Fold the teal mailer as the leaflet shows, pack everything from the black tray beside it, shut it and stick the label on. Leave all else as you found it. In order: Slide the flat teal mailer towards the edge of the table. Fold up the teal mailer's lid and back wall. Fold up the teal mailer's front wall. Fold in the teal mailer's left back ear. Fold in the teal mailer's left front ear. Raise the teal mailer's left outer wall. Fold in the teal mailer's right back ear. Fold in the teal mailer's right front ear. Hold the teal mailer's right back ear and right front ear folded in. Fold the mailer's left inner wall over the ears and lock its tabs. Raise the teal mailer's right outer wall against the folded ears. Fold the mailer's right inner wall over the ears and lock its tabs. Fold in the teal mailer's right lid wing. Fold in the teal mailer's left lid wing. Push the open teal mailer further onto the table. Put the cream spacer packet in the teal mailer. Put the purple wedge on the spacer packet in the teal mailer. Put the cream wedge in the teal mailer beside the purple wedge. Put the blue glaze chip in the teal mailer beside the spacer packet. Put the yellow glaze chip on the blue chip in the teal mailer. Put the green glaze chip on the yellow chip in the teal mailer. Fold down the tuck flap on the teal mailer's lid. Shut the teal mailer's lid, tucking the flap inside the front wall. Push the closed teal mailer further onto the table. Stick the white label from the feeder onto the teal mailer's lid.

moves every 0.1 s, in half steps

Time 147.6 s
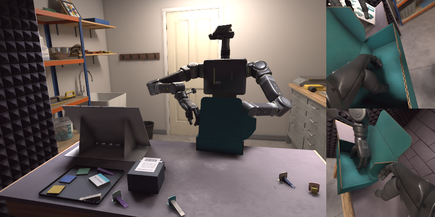C514 R536596544508598485548483414035t515521624i523570625m506572625r490540566l478539560e482560638 L576626533500600499600500506058t515490625i524417625m506418625r490460566l479461559e666586573

R566490466500528500500i502503500m501501500
R565492455500532500500i502503501 Lt500496500m500495501
R557496448501532503500i502504501m502504501 Lt500493500
R546500445501534503500m502505501e548508437 Lt500491500i502495501m501493501
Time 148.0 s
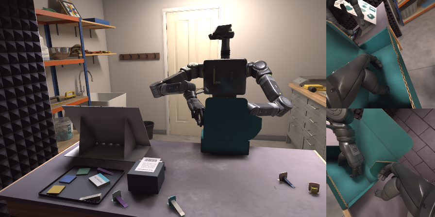C514 R546595535506598483524482405036t515521624i524573626m505571625r490540566l478539560e488563629 L577626532499600499600501506063t513496624i523419625m506417625r490460566l479461559e667586573

R535500448500532504500m503505501e544504444 Lt502488500i502494501
R511502465500524504500m501502500 Lt504487500i501499500m501497501
R502502487499508502500 Lt504487500
R494500517499486502500i500500499 Lt504487500
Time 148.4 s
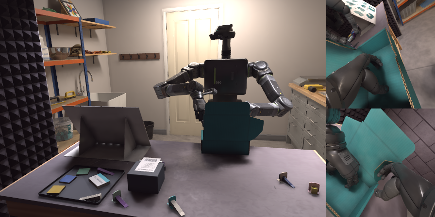C514 R548595530502598482511482402037t515521624i525574626m506573626r490540566l478539560e494563622 L577626532499600499600501506064t513494624i524416625m506415625r490460566l479461559e666586573

R487500538502470501500i499500499 Lt504486499m501500501
R482500549502462501500m501500499 Lt504485499
R477500549502462501500 Lt505484499i500501500m500501501
R468500542502462501500m500499500 Lt505484499
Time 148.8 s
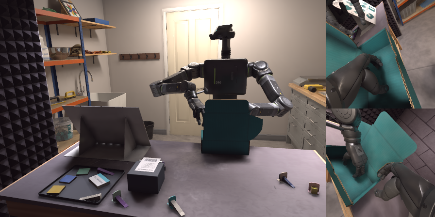C514 R545596539506598484535483408037t515521624i524573625m507573625r490540566l478539560e487562630 L577626532499600499600501506062t514492624i524416625m506415625r490460566l479461559e666586573

R458502535500464500500 Lt505484500i499502501
R444502535500470500500 Lt505484500m501502502
R439502541501480498500i500499500
R448498559505488503500 Lm501502501
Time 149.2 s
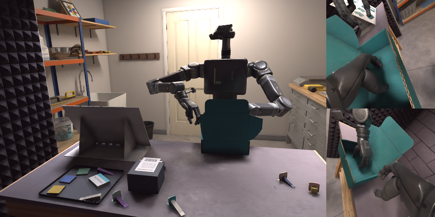C514 R535596547509598485551483416037t515521624i524573625m507573625r490540566l478539560e480559640 L577626532499600499600501506057t515489624i524417626m506416626r490460566l479461559e666586573

R463498578509492505500
R476496591511494505500e470470568
R484498590513496506500 Li500501499
R493498559
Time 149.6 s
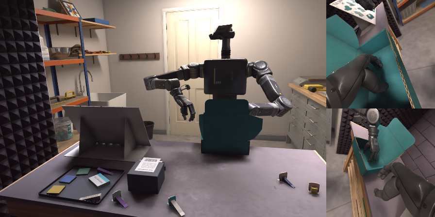C514 R530595564505600491555490417036t515521624i524572625m507573625r490540566l478539560e475554653 L577626532499600499600501506055t516487624i524418626m506416626r490460566l479461559e666586573

R497500523 Lm501502500
Lt503489500i500499500
Lt503490500
hold
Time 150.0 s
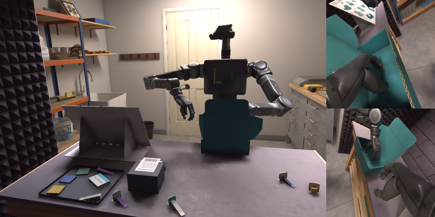C514 R529595566505600492555491417036t515521624i524572625m507573625r490540566l478539560e474554656 L577626533500600499600500506054t515487625i524418625m506417625r490460566l479461559e666586573

Lt503491500i500499500
R502498492500498500500
R504500457498494499500 Lt503492500
R505500420495490497500
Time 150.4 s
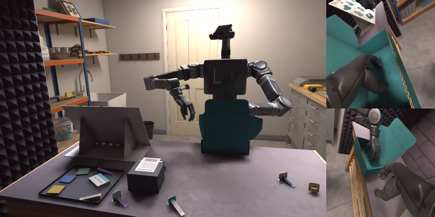C514 R530595563505600492556491418036t515521624i524572625m507573625r490540566l478539560e475554653 L577626533500600499600500506055t515487625i524417625m506417625r490460566l479461559e666585573

R505502393494490495500 Lt503493500
R505502388494490495500
R505502388494488495500 Lt503494500
R509500397493488496500
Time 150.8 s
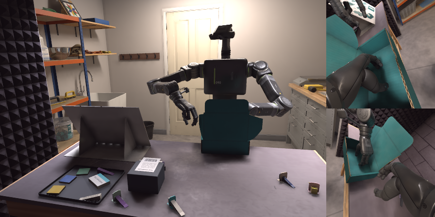C514 R531596542510599489562486423036t515521624i524572625m507573625r490540566l478539560e482558637 L577626533500600499600500506055t515487625i524417625m507418625r490460566l479461559e666585573

R526502435
R547502479496500500500 Lt503495499m501500500
R560498501497508501500e505494491 Lm500499500
R563496500498514499500
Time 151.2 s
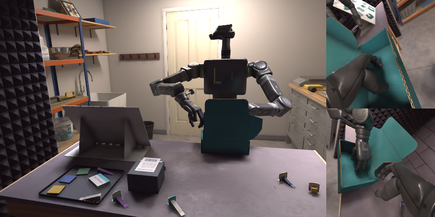C514 R539596534510599487562483423036t515521624i524572625m506572625r490540566l478539560e487560629 L577626533499600499600501506055t515488624i524417625m507418625r490460566l479461559e666586573

R559494485500524500500i500501501 Lt503495500
R556494472500530500500m500501500 Lt503495501
R550494463500534500500
R539496457500536500500m500502500 Lt503496501i501499501m500498501
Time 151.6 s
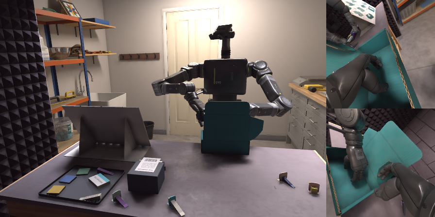C514 R548595530509599485548483414036t515521624i524573626m506571625r490540566l478539560e491559623 L577626533500600499600501506055t515488624i523417625m507418625r490460566l479461559e666585573

R530500454499538502500
R521502454499536502500
R512502468497524501500 Lt503497501m499498501
R502500487500508500500m500504501 Lt503498501
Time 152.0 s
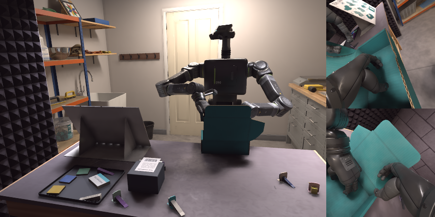C514 R553596522505598483527482405035t515521624i524573626m506569624r490540566l478539560e497560616 L577626533499600499600501506055t515487624i524417626m506417626r490460566l479461559e666585573

R490500515500488500500
R482500536502472501500m500506501 Lm500498500
R472500546500464500500m500506501 Lt503499500
R466500546500462500500
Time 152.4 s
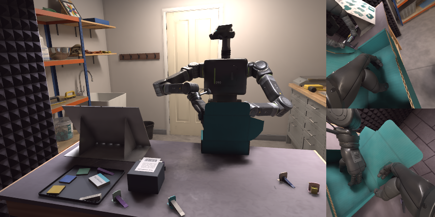C514 R550595529507598484543482412038t515521624i524573626m506575626r490540566l478539560e493559621 L577626533500600499600501506056t515487625i524417626m506417625r490460566l479461559e666585573

R459502537500460500500 Lt503500500i500500499
R452504529502462501500m501500500e473490531
R439502528503470499500m500499500
R434500534503480499500m500498500 Lt503500501i500499500
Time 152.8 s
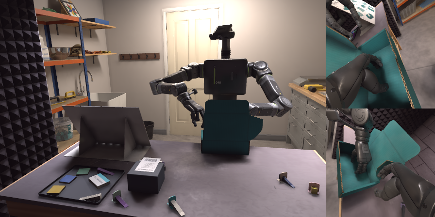C514 R541596534510599486561483422038t515521624i524573626m507576626r490540566l478539560e487558628 L576626533500600499600500506056t515488624i524417625m506417625r490460566l479461559e666586573

R442498553504488502500m500498500
R452498572506492505500m500498500 Lt503500501
R463496587509494509500
R470496586511494510500
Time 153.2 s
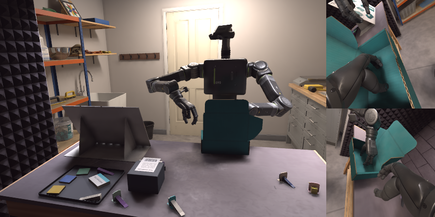C514 R530596550507599491567488426037t515521624i524573626m507573626r490540566l478539560e480556639 L576626533500600499600500506056t515489624i524417625m506417625r490460566l479461559e666585573

R484498559
Lt504501501
Li500499501m501498501
hold
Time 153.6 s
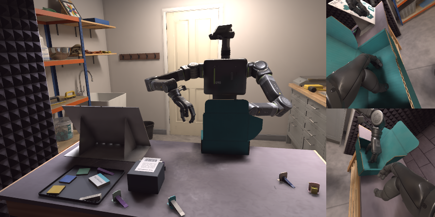C514 R528596555506600493568491427037t515521624i524573626m507573626r490540566l478539560e477555645 L576626533500600499600500506057t515489625i524417625m506417625r490460566l479461559e665585573

hold
R503498499 Lt504501500
hold
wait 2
R548504506504502504500t500494501i500505500m500505500 L508506506
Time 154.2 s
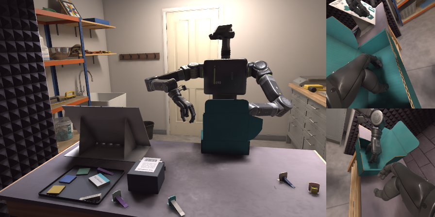C514 R529595555506600493568491427037t515521624i524573626m507573626r490540566l478539560e478555645 L576626533499600499600501506057t515489624i524418626m507417625r490460566l479461559e666586573

R593510511510504507500t500489501i500510500m500510500e517496457 L508480506i500498499
R625514509511506510500e528496436 L506442505
R626510503507506508500 L506404501t498500500i500500499m500501500
R624508493504502504500 L517396502i500501500
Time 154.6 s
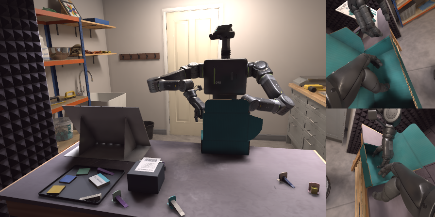C514 R551598556500600500565500424057t515511625i524583626m507583626r490540566l478539560e482555634 L577614533500600500600500506059t517490625i524416625m507416626r490460566l479461559e667583571

R618506479 L532408498499498502500t497500500
R605510461500500500500 L564440492500496504500
R588518446 L597470486501492507500m500501499
R562532426 L619488486500492509500
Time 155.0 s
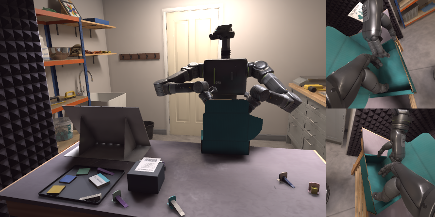C514 R571601548500600501565501424057t515510625i524583626m507582626r490540566l478539560e494558619 L591604531496600499599504510058t515490625i523417625m507417625r490460566l479461559e677579570

R539548414 L621490487499492511500
R516574428 L618490488499492511500
R503594454e539538484 L616492487500492509500
R494598481e523538498 L616492487498492508500
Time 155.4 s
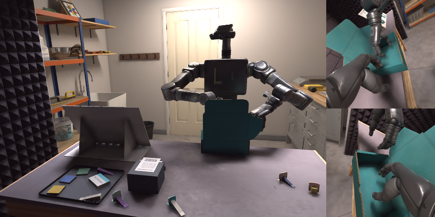C514 R574617535500600501565501424058t515510625i524583626m507583626r490540566l478539560e506564611 L615602528489599498598511515058t515490625i524417625m507417625r490460566l479461559e697578578

R494584495 L609492488498492508500
R496564503 L571492493
R496546503 L530496497
R495526502
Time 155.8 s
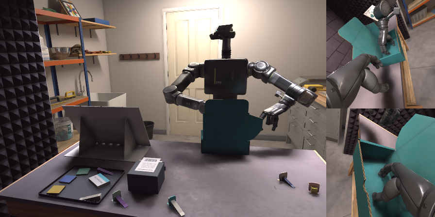C514 R574626534500600499565499424057t515509625i524582626m507582625r490540566l478539560e508569612 L627601527486599497597515518058t515490625i524417625m507417625r490460566l479461559e707576585

Rt500501500m500501500
Rt500502500
Ri500502500
Ri500502499m500502500
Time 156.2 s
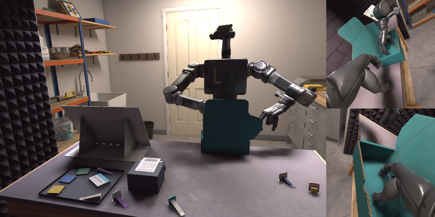C514 R574626534500600500565499424058t515509624i524581626m507582625r490540566l478539560e508569611 L627602527486599497597514518058t515490625i524417625m507417625r490460566l479461559e707576585

Rt500503499i500503499 L509496487501496503500t500496499i500505500m500505500
Rt500504499 L528488463499492506500t500490499m500510500
Rt500504500m499502501 L531480435499484506500t500490499i500505500m500506500
L511474411498474504500t500496500i500505500m500505500
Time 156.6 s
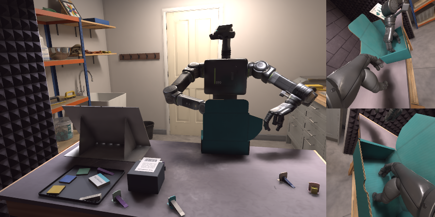C514 R574626534500600499565500424059t515509624i524583625m506583624r490540566l478539560e508569611 L631599518483598496595518525042t515481624i524422625m507425625r490460566l479461559e707575584

Rt500505501i500502501 L482478403500470500500t500498500i500505500m500503500
Rt500505501 L466486402500468500500t500498500i500504500
L447492426500470500500t500490499i500504500m499504499r500500499
Rt500506500 L423498470498472499500t500500501i500501500m500500501r500500501e457500474
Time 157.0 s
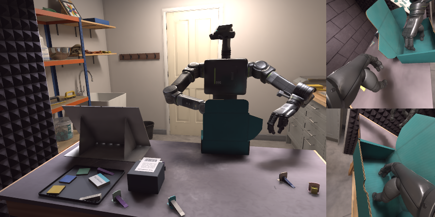C514 R574626534500600500565500424059t515509624i524583625m506583625r490540566l478539560e508569611 L624597502484598493588518544033t515476624i524428625m506429624r490460566l479461559e697574576

Rt500506500m500502501 L425498516498480499500t500494499i500504499m500504499r500500499
L452498547498488499500t500504501i500499501m500499501r500500501
L484502563i500499500m500499500
Rt499507500m500502501 L497504568
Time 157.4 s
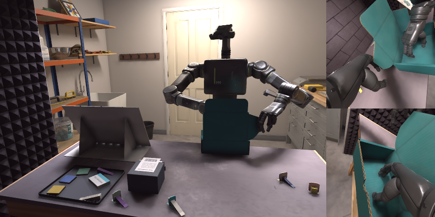C514 R574626534500600500565499424059t515509624i524583625m506583625r490540566l478539560e508569611 L616597511485598491584518551035t515478625i523428625m506428625r490460566l479461559e697575577

L490504564
Rt499507501 L474500556
L455498549500498500500
Ri499501500 L443496538500494500500i501499501
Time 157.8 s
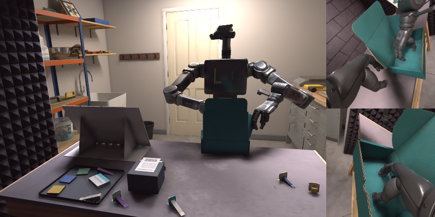C514 R574626534500600500565500424059t515509625i524583625m506583625r490540566l478539560e508569611 L612597521485598490584518552036t515479625i523429625m506428625r490460566l479461559e700577580

Rt499508500 L433494522500486500500
Rt500507499i499498500m500498500 L429490507500478500500
Rt501513499i500493500m500494500r500500497l501500498 L431490490500470500500
Rt501521497i500489499m500490498 L432494479500464500500i501498500
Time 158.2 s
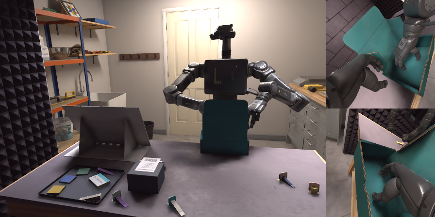C514 R574626533500600499565500424058t515509624i522583625m506582625r490540566l479539559e508569611 L602596522486598489575518563035t515479625i524428626m505430625r490460566l479461559e691580577

Rt501521498m500492499r500500497l501500497 L441498470501462498500i500500499m501496501
Rt501516499i500494500m500498500r500500497l501500497 L452500462501460498500
Rt501509500i500499501m500503501r500500497 L466502465498468499500m501496501
Rt501505500i501502501m500505501r500500497l500500498 L482502478m501496500
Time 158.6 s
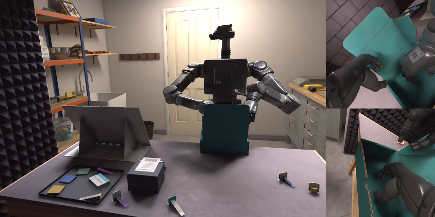C514 R574626534500600500565500424047t515514624i523577625m506575625r490540561l479539556e508569611 L592596517489598486557518580036t515479625i524428625m506430625r490460566l479461559e678583573

Rt501503500i501503500m500505500r500500497l500500498 L503502499498504499500
Rt500502500r500501498l500501498 L521500520501520498500
Rt500501500i500505500m500502500l500501499 L534500531501532498500m500495501
Rt500500501m500502500r499501501l500501501 L541500534501538498500
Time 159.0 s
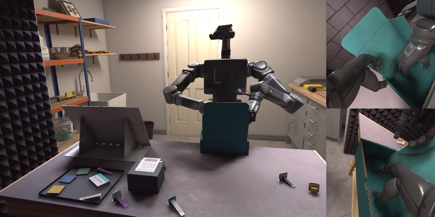C514 R574626534500600500565500424050t515513624i523576625m506580624r491541559l479540553e508569611 L596596520488598487567518572038t515479625i524428625m507425626r490460566l479461559e683582574

Rr499501503l500500502 L546502525500540500500
Rt500500501r500500503l500499503 L550502516502540501500m500500499
R497524505t501500500i501504501r500500503 L559502507502534501500
L569500506502526501500m500501500
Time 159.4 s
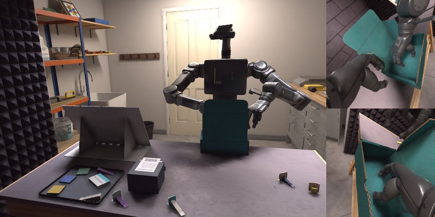C514 R574626534500600500565500424053t514512624i523578625m506581625r490541562l478539556e509569611 L606596524485598490582518554038t515479625i524428625m507425625r490460566l479461559e695579578

Rt501500500m500501501l500500501 L573500519502516496500m500502500
Rr500500501 L571498540504510493500
Rl501500501 L565498562507506490500m500502500
Rr500500501 L560496573508506488500
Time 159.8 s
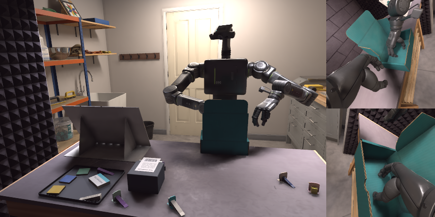C514 R574626534500600500565500424053t515512624i523577625m506582625r490541563l478539557e508569611 L619596531488599493586514549037t515479625i524428625m507427625r490460566l479461559e708574585

L545498563507504490500
L523498534
Rl500500501 L506500510
hold
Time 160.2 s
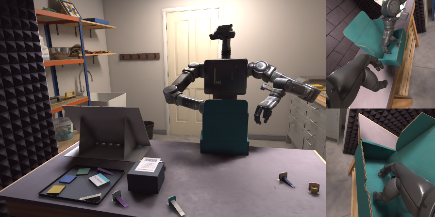C514 R574626534500600499565499424053t514512624i523578625m506582625r490541564l479539558e508569611 L625596539492600496587509548037t515479625i524428625m507427625r490460566l479461559e715571589

hold
R495504506502504501500 Lt500505500i500494501m500494500
R493480505502506501500 Lt500510500i500490501m500490500
R494446504500506500500 Li500491500
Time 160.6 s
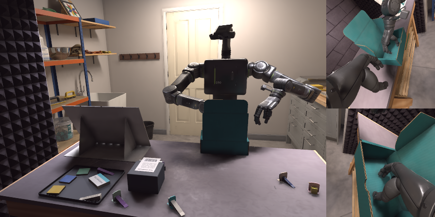C514 R574624534500600500563501423055t515512624i524581626m506583625r490541564l479539559e508569612 L625596538492600496587509548050t515485625i524420626m507420625r490460566l479461559e715571589

R495412502t500498500i500502500m501500500r500500502l500500501 L494498508498498499500
R495398511 L471504535496490503500
R491402522498502499500 L446512562495480506500i500499500
R479430550495510497500r500499501e452470529 L431518579494474508500
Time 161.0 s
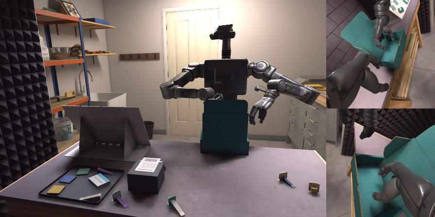C514 R573606536500600499562499421057t515511624i524583626m507583625r490541566l478539559e504562612 L619598545490599493583512555057t515489625i524417625m507417625r490460566l479461559e714573590

R469460579490520493500 L427518582493472510500
R461486604487526491500 L428520580493472510500
R459494612485526490500 L432526573494472508500
R458498613485526490500 L449544553495478506500
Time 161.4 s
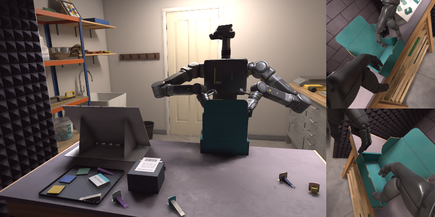C514 R565603555505599489547488413057t515510624i524583626m507583625r490540567l479539559e490563626 L605603560486598487570520569057t515489625i524417625m507417625r490460566l479461559e704587591

R461502608487526491500 L468566529496488503500
R469524588489520495500 L487586509497496501500
R479550563493514496500 L496594498
R489580530496508498500 L503566495
